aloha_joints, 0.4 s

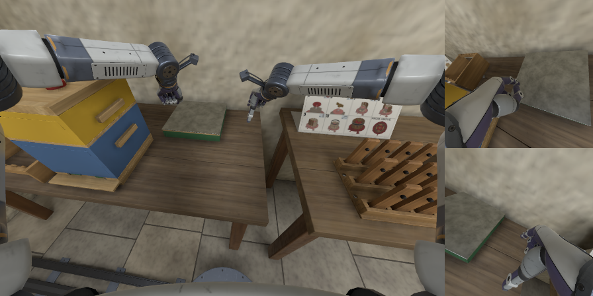R joints 115 31 -120 88 76 -44 80, 690 -114 174, 10 26 -96, 99 -12 7, 72, tips 15 -13 123, 15 105 124, 6 43 74, -10 40 66, -22 39 60. L joints 120 27 -124 81 88 -66 91, 683 178 192, 0 -19 -98, -81 -57 11, 0, tips 33 -78 94, 29 -110 121, 5 -40 64, -10 -37 59, -22 -38 54. Torso joints 569. Base. Head 0 46. Camera 131 1 521, 70 0 -72, 0 -100 0
[2.090, 0.469, -2.162, 1.405, 1.544, -1.147, 1.590, 0.00, 0.033, -0.078, 0.094, 0.029, -0.110, 0.121, 0.005, -0.040, 0.064, -0.010, -0.037, 0.059, -0.022, -0.038, 0.054, 2.007, 0.546, -2.102, 1.543, 1.326, -0.772, 1.389, 0.74, 0.015, -0.013, 0.123, 0.015, 0.105, 0.124, 0.006, 0.043, 0.074, -0.010, 0.040, 0.066, -0.022, 0.039, 0.060, 0.569, 0.000, 0.000, 0.000, 0.001, 0.801]

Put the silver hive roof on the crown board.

[1.902, 0.429, -2.130, 1.009, 1.609, -1.084, 1.408, 0.00, 0.033, -0.079, 0.095, 0.029, -0.110, 0.121, 0.005, -0.040, 0.065, -0.010, -0.037, 0.059, -0.022, -0.038, 0.054, 1.848, 0.297, -2.074, 1.155, 1.381, -0.716, 1.314, 0.75, 0.015, -0.013, 0.123, 0.016, 0.106, 0.124, 0.006, 0.044, 0.074, -0.010, 0.040, 0.066, -0.021, 0.039, 0.060, 0.568, 0.000, 0.000, 0.000, 0.001, 0.801]
